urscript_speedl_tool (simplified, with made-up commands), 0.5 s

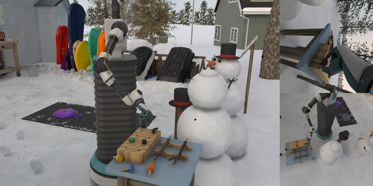R 26 662 1519, -27 71 -65, 92 0 -38, 12, tips 15 27 124, 15 65 125, 6 43 71, -10 40 63, -21 39 56. Base. Camera 1451, 0 28 96, 100 0 0

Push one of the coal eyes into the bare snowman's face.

speedl(in_tool([-0.079, 0.005, -0.087, -0.02, 0.00, 0.02]), a=5)
rq_move(255)
set_thumb([0.000, 0.000, 0.000])
set_index([0.002, -0.004, -0.001])
set_middle([0.000, 0.000, -0.009])
set_ring([0.000, 0.000, -0.007])
set_little([-0.001, 0.002, -0.007])
set_base([0.000, 0.000, 0.000])
